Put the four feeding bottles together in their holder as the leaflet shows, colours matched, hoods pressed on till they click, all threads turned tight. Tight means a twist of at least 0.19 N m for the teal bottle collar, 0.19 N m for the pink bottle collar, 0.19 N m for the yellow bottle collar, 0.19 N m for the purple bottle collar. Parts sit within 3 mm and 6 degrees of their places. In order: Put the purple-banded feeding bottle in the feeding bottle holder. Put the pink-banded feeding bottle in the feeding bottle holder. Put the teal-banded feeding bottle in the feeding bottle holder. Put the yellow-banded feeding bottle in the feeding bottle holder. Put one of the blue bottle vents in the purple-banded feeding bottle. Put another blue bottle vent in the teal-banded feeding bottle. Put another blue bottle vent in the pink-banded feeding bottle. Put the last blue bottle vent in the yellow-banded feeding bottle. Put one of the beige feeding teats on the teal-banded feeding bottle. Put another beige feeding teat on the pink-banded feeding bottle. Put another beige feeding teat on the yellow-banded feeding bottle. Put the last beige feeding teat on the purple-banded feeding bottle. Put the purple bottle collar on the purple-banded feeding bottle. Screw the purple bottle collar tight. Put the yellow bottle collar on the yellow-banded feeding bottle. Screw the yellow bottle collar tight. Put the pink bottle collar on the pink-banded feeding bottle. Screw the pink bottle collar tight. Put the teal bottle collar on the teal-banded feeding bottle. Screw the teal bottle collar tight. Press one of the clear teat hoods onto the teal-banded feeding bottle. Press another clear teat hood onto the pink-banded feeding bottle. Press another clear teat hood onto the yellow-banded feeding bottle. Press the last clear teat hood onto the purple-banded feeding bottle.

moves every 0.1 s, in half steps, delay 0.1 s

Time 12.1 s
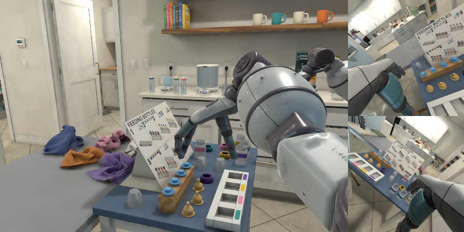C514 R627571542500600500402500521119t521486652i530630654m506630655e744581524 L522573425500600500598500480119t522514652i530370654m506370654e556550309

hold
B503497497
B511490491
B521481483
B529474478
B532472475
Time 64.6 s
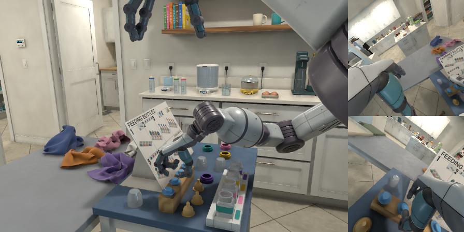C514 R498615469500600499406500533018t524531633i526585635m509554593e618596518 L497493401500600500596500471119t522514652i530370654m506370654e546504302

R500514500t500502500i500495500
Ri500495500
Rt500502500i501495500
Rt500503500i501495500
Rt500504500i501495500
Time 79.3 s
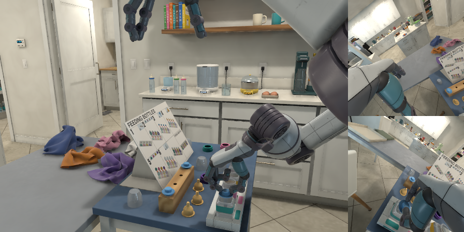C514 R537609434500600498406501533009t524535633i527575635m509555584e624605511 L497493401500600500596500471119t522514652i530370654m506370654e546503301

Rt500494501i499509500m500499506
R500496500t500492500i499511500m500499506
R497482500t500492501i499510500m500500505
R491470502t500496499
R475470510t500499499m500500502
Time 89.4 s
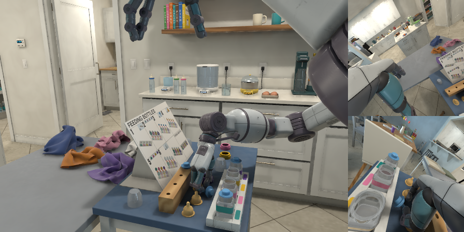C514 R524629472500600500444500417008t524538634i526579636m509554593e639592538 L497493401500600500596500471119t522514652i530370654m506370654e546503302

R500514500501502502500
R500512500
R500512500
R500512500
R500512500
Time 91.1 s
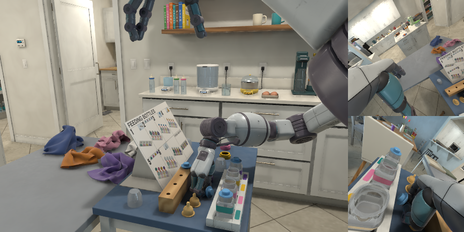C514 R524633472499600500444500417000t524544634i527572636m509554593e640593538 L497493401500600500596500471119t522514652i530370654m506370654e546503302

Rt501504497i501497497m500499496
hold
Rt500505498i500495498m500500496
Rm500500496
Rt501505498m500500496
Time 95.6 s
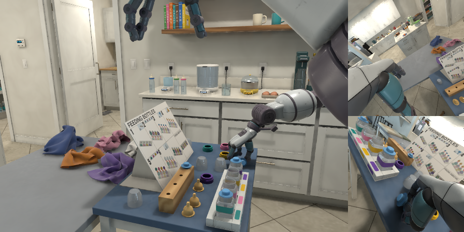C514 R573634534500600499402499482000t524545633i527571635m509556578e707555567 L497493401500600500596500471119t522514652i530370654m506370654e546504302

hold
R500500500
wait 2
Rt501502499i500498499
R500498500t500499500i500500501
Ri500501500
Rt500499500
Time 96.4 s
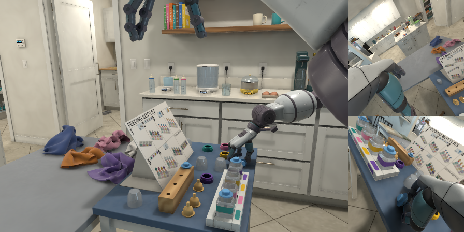C514 R573634534500600499402500482000t524543633i527572636m509556578e707555567 L497493401500600500596500471119t522514652i530370654m506370654e546504302

Rt500499500i500501499
Rt500498500i500502500
Rt500494500i499506500m500500502
R500498500t501491501i499509500m500499507
R500480500t500489501i498511500m500498509
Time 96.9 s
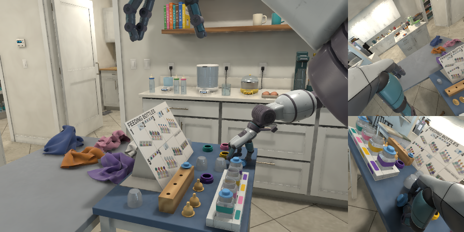C514 R573633534500600499402500482009t524538633i526578635m509555581e707555567 L497493401500600500596500471119t522514652i530370654m506370654e546504302

R500454500t500489500i498511500m500498509
R500434497511498501500t500490501i499510500m500500507
R501430492529496504500t500494500m500500505
R501436486545496507500
R503444482553494511500
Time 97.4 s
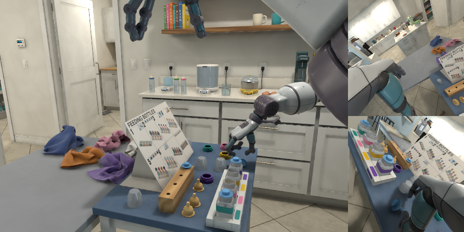C514 R573619534497599516402500480027t524525634i525591635m509554592e707549569 L497493401500600500596500471119t522514652i530370654m506370654e546503302

R507452477557494513500
R510458468559494512500
R509480464554494513500
R502508465550494511500
R499538473536496509500
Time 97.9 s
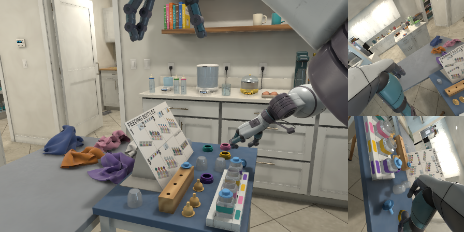C514 R574611528485580558403499475027t524525633i525591635m509554592e704561565 L497493401500600500596500471119t522514652i530370654m506370654e546503302

R496554485
R500546497506500501500
R502526499
hold
hold
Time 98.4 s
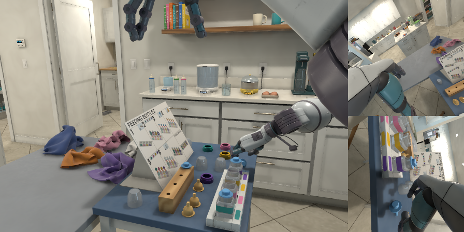C514 R573619527483575564403500475027t524525633i525591635m509554592e704570561 L497493401500600500596500471119t522514652i530370654m506370654e546503302

hold
R498502501
R500506503
R501510502500502500500
R500512500
R500512500e497504497
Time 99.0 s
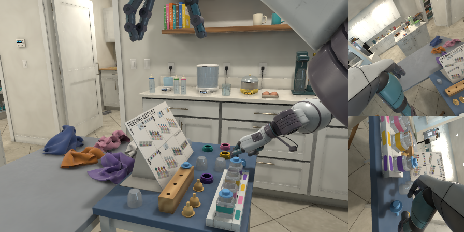C514 R573621527484575564403500476027t524525633i525591635m509554592e704571560 L497493401500600500596500471119t522514652i530370654m506370654e546504302

R500512500502502499500e496504498
R500512500
R500514500500502500500
R501512502
R500512500500502500500
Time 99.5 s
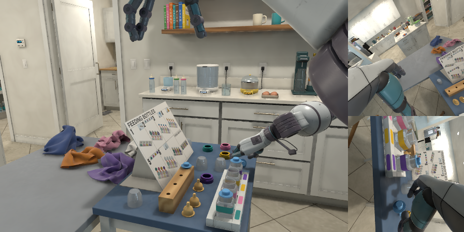C514 R574624527485574565403500477027t524525633i525591635m509554592e704573560 L496493401500600500596500471119t522514652i530370654m506370654e546503301

R500512500
R500512500
R500512500
R500512500
R500512500
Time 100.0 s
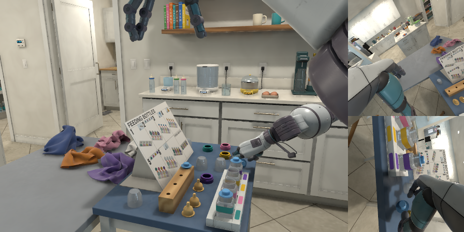C514 R573626527485574565403500478027t524525633i525591635m509554592e704575559 L497493401500600500596500471119t522514652i530370654m506370654e546503301

R500512500
R500512500
hold
hold
hold
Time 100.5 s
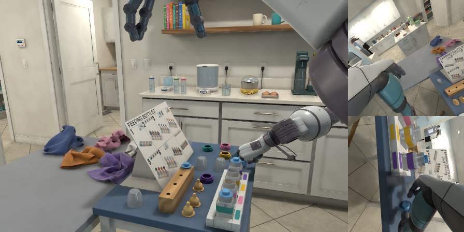C514 R573629527485574565403500478027t524525633i525591635m509554592e704576558 L497493401500600500596500471119t522514652i530370654m506370654e546503301

Rt500503500i500497500
Rt500505500i500495500
Rt500505500
Rt500504500i500495500
Ri500495500
hold
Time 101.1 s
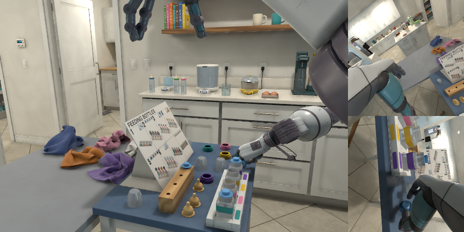C514 R573629527485574565403500478018t524531634i525584635m509554592e704576558 L497493401500600500596500471119t522514652i530370654m506370654e546503301

Rt500502499i501495500
Rt500503499i500495500
Rt500503500
Rt500503500i501495500
Rt500503500i501495500
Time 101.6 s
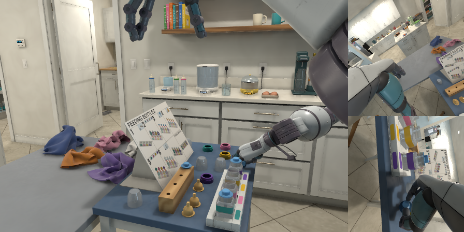C514 R573629527485574565403500478011t524534633i526578635m509554592e704576558 L497493401500600500596500471119t522514652i530370654m506370654e546503301

Rt500504500i501495500
Rt500504500i500495500
Rt500499500i500499500
Rt500502499i500498499m500500499
Rt501503498i501497498m500499496
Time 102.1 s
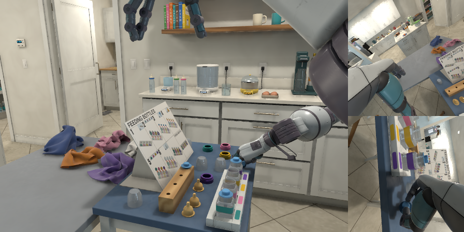C514 R573629527485574565403500478008t524536633i527574636m509554592e704576558 L497493401500600500596500471119t522514652i530370654m506370654e546503301

hold
Rt501505498i501495498m500500496
Rm500500496
Rt500505499m500500496
Rm500500496
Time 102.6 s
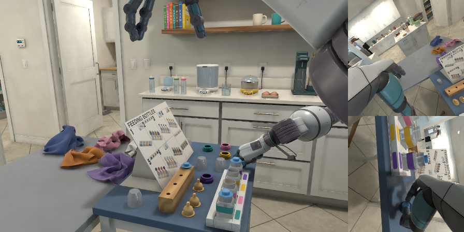C514 R573629527485574565403500478007t524537633i527574636m509553585e704575558 L497493401500600500596500471119t522514652i530370654m506370654e546503301

hold
R500500500m500500496
R500498500
R500496500
R500494500m500501498
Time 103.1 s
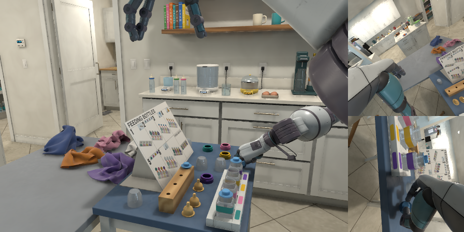C514 R574628527485574565403500478007t524537634i527574636m509553581e704575558 L497493401500600500596500471119t522514652i530370654m506370654e546503301

R500492500
R500488500
R500486500m500502499
R500484500
R498482501
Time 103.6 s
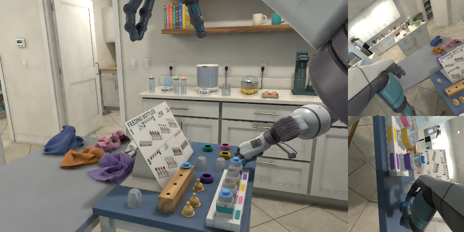C514 R574626527485574565403500478008t524537634i527574636m509556579e704574559 L497493401500600500596500471119t522514652i530370654m506370654e546503301

R498480501
R500482500
R500484500
R500490500
hold
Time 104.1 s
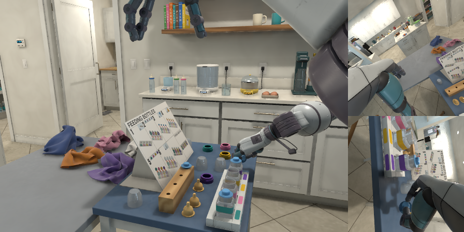C514 R573621527485574565403500477008t524537634i527574636m509556578e704572560 L497493401500600500596500471119t522514652i530370654m506370654e546503301

hold
R500472497
R497444490497500500500
R490420469485500497500
R484418449472502494500
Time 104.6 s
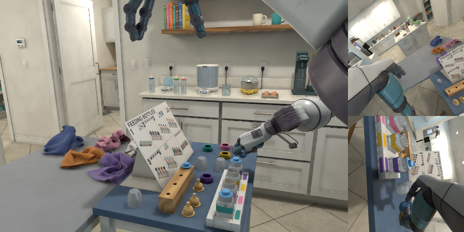C514 R573612524485577562403500477008t524537634i527574636m509556578e701571561 L497493401500600500596500471119t522514652i530370654m506370654e546503301

R476418432457502491500e441508504
R471424423448502490500
R469428417444502489500
R466436411441502488500
R463444407440502490500
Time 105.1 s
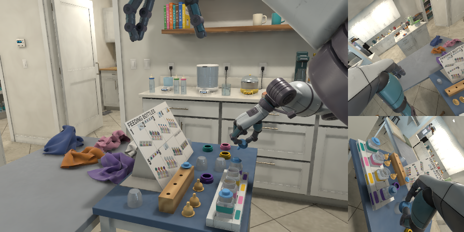C514 R566594503493596525402498479008t524537634i527574636m509556578e684576560 L497493401500600500596500471119t522514652i530370654m506370654e546503301

R459454405440502490500
R453472404441502488500
R446488405441500488500
R442500403441500491500
R443504405442502493500
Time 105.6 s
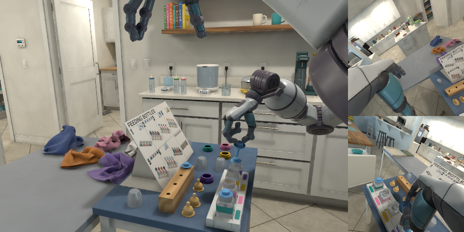C514 R555587477502597475402498480008t524537634i527574636m509556578e665591548 L496493401500600500596500471119t522514652i530370654m506370654e546503301

R447510404454502494500
R451510408468502495500
R461514424483502498500
R473516447
R487514472
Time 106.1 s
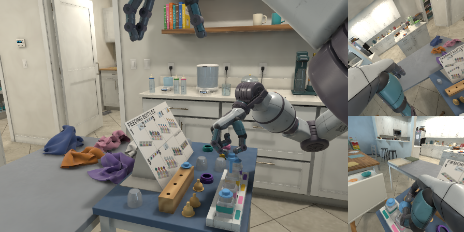C514 R543590454506588452402497482008t524537634i527574636m509556578e653602534 L496493401500600500596500471119t522514652i530370654m506370654e546503301

hold
hold
hold
hold
R500498500508500501500
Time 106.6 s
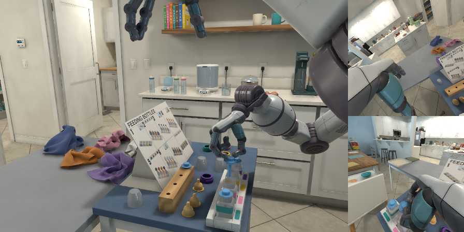C514 R543591454506588452402497483008t524537634i527574636m509556578e653603533 L497493401500600500596500471119t522514652i530370654m506370654e546503301

R502500499517498502500
R502528499516498500500
R502562499
R500574500
R501560502
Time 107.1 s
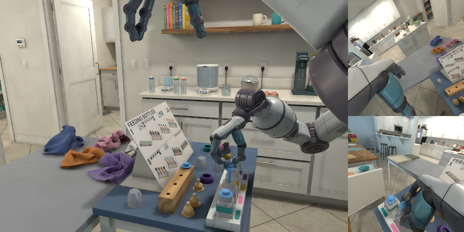C514 R543601454506591460402498481008t524537634i527574636m509556578e654604533 L497493401500600500596500471119t522514652i530370654m506370654e546503301

R500536500
hold
hold
hold
hold
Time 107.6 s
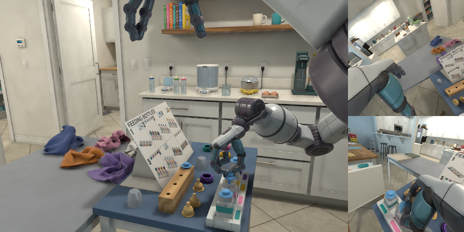C514 R543605454506591460402498482008t524537634i527574636m509556578e657605532 L497493401500600500596500471119t522514652i530370654m506370654e546503301

R501502502
R501504502
R501506502500502500500
R502508499
R502510499
R500510500
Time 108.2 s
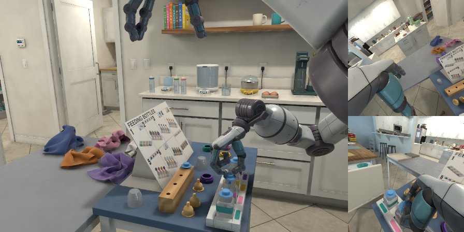C514 R544606454505591460402498482008t524537634i527574636m509556578e658606532 L497493401500600500596500471119t522514652i530370654m506370654e546503301

R498510501
R500510500
R500510500
R500508500
R500506500
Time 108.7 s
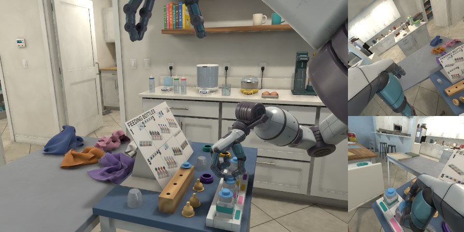C514 R544609454505591460402498482008t524537634i527574636m509556578e659606532 L497493401500600500596500471119t522514652i530370654m506370654e546503301

R500504500
hold
hold
Rt501504498i501496498
R500498500t500501499i500499499
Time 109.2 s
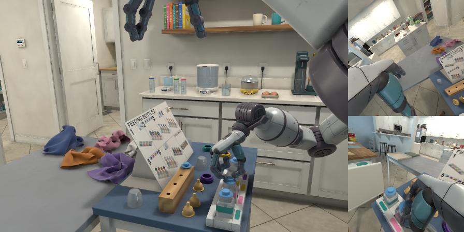C514 R544609454505591460402498482008t524537634i527574636m509556578e659606532 L497493401500600500596500471119t522514652i530370654m506370654e546503301

Rt500499500i500501500
hold
Rt500499500i500501500
Rt500497500i499506500m500499505
Rt500495500i499509500m500499507
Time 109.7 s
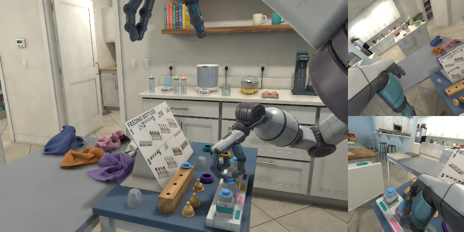C514 R544609454505591460402498482010t524536634i527575636m509556579e659606532 L497493401500600500596500471119t522514652i530370654m506370654e546503301

R500496500t500492500i499511500m500500507
R498484501t500490502i499510500m500500508
R497472505t500494500m500500507
R485472520501502502500t500499499m500499506
R472480538504504502500
